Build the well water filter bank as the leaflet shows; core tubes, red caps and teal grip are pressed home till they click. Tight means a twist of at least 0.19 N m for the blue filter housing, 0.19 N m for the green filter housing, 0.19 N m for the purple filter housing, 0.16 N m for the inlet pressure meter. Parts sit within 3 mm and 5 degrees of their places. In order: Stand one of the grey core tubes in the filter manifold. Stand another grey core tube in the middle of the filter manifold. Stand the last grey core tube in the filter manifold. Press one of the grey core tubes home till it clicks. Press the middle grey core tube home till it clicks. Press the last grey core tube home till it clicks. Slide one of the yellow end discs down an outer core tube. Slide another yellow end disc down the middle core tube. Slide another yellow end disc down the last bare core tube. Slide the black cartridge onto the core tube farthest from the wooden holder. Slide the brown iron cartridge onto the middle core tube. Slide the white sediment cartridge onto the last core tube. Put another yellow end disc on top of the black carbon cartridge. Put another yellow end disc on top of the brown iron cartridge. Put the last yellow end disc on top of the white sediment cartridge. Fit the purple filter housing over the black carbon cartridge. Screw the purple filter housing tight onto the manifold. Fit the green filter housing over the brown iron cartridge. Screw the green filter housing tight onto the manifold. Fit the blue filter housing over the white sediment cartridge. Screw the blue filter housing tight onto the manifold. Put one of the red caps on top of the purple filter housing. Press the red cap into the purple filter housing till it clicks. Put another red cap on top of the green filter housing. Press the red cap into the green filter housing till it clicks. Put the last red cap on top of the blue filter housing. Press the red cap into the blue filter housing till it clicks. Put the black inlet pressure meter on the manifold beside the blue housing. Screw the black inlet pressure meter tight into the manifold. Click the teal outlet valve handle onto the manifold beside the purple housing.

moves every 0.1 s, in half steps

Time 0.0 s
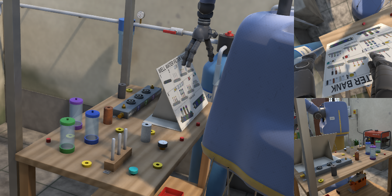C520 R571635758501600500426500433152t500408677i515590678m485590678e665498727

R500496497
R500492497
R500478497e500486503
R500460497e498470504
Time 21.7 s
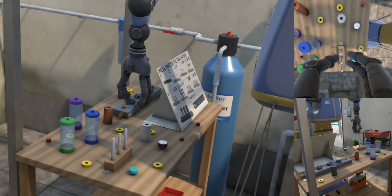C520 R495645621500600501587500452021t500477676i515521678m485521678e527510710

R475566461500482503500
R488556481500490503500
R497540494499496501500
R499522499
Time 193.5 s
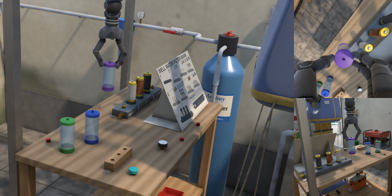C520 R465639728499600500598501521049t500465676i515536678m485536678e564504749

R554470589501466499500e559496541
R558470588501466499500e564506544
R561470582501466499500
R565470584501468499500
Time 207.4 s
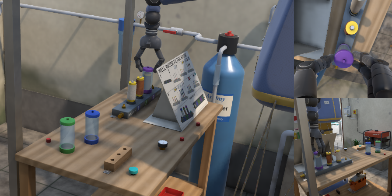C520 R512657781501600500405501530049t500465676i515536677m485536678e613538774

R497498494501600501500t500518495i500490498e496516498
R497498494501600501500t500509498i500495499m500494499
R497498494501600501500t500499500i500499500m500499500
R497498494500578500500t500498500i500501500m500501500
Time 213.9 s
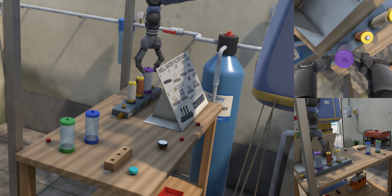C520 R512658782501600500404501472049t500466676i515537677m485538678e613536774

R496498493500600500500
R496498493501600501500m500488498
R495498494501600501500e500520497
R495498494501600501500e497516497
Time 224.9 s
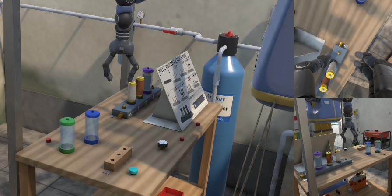C520 R478649709500600500400500500066t500455677i515544677m485543678e567526754

R453500392500466500500e422500441
R454500393500466500500e425500438
R455500395499466501500e432502440
R456498392499466501500
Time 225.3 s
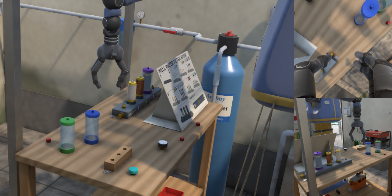C520 R467650687501600500403501475066t500455677i515544677m485543678e551525741

R455500395501466501500
R455502395501468501500
R454500393499468501500e437504422
R455500395499470501500e439500418
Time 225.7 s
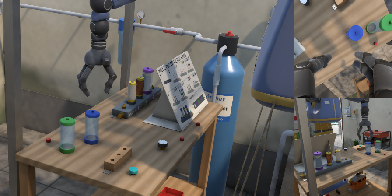C520 R456651665500600500412500452066t500455677i515544677m485543678e536526725

R455500395501470501500e439504415
R454496393501472501500e441502408
R456504392500474500500e444512405
R454500396499476501500e451506407
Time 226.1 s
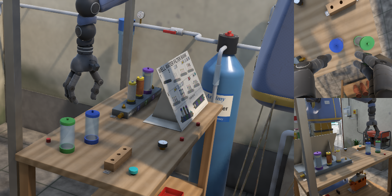C520 R447651646501600500423501437066t500455677i515544677m485543678e523526706

R457502396499478501500
R463504412500482503500
R472510431501486501500
R485514462
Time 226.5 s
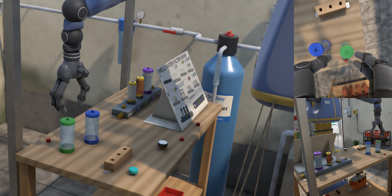C520 R437653625500600500434500425067t500455677i515544677m485543678e515527688

R497518484
R501514499
R503506500
R503502500
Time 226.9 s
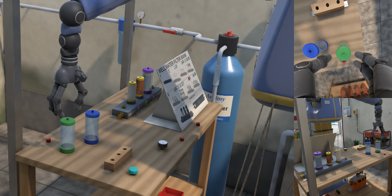C520 R436656623500600500434500425067t500455677i515544677m485543678e514530686

hold
R502498496
hold
R500500497t500502500i500498501m500498500
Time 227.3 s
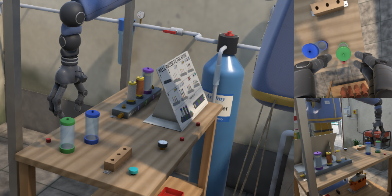C520 R436656623500600500434500425067t500455677i515544677m485543678e514530686

R501516499t500505499i500497500m500496499
R503534497t500502500i500498501m500498500
R503546497t500506499i500496499m500495499e499528487
R500542497t500504500i500496500m500496500
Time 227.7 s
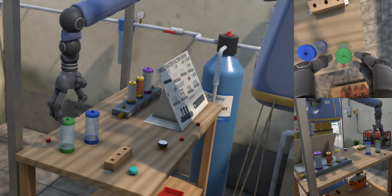C520 R437663623500600500434500425061t500458676i515541678m485541678e514534685

R500526497t500505500i500495500m500495500
R501510499t500504500i500496500m500496500
Rt500504500i500495500m500496500
Rt500499500i500500501m500501500
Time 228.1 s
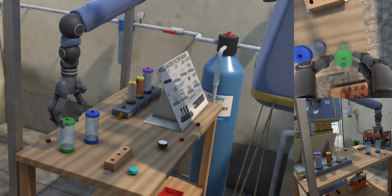C520 R436667623500600500434500425052t500463676i515537678m485537678e514536684

Rt500506499i500496499m500496499
Rt500513497i500491498m500490498
Rt500519495i500486497m500486497
hold
Rt500518495i500486497m500486497
hold
R501496499
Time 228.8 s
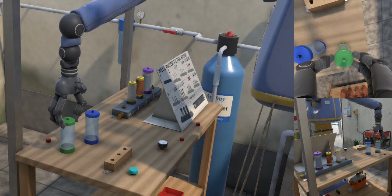C520 R436667623500600500434500425049t500465676i515536678m485536677e514536684

R501486499
R501474504
R501470528500494500500
R500474557500488500500
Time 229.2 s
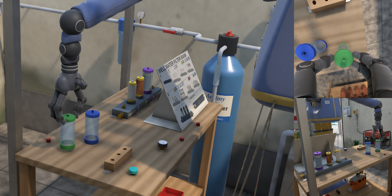C520 R436664625500600500435500424049t500465676i515536678m485536677e515533687

R497472583500482500500
R497468600500478500500
R499468606500476500500
R504468602500474500500
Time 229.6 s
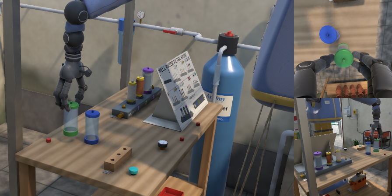C520 R436658646500600500448500415049t500465676i515536678m485536677e520527700

R505464601500472500500e526454549
R512464600501470499500
R521464600501468499500
R529464601500466500500
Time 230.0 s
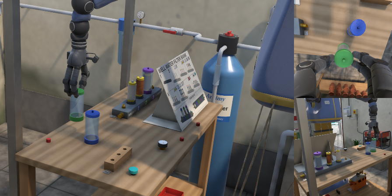C520 R438652665500600500465500406049t500465676i515536678m485536677e528517712

R535464598500466500500
R542464597501466499500e544456554
R548466589501466499500
R551464586501464499500
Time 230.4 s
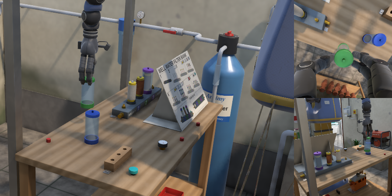C520 R448644689500600499493499400049t500465676i515536678m485536677e539508726

R558464585501464499500
R563464584500464500500e560464557
R564464582500466500500e566476561
R564464582501466499500e568494563
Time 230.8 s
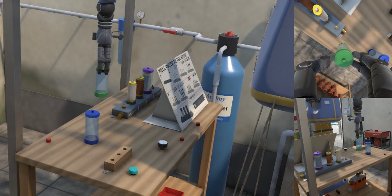C520 R461637707499600499520500402049t500465676i515536678m485536677e553500739

R564466582501466499500e568490557
R560464581501466499500e571492554
R560464581501466499500e574502554
R564466582501468499500e571498549
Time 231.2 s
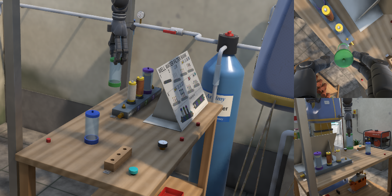C520 R474630725500600500544500410049t500465676i515536678m485536677e570498752

R564464582501470499500e569484540
R563464581500470497500e569478534
R563466581499472499500e573498539
R563468584501474499500e580514543
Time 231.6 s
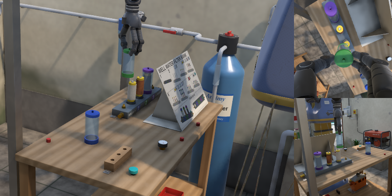C520 R486624741500600499561499421049t500465676i515536678m485536677e587494761

R564474585501476499500e575512538
R560484578501478499500e561502526
R544506557501486499500e540508517
R527528530501492499500e518518511
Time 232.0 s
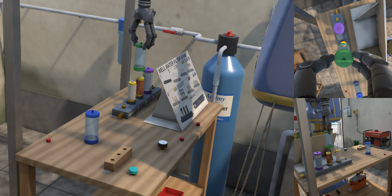C520 R500620758500600499574500432049t500465676i515536678m485536677e602496767

R509532510e498520504
R501522499e493516501
R502512496e496512501
R503504497e494508500
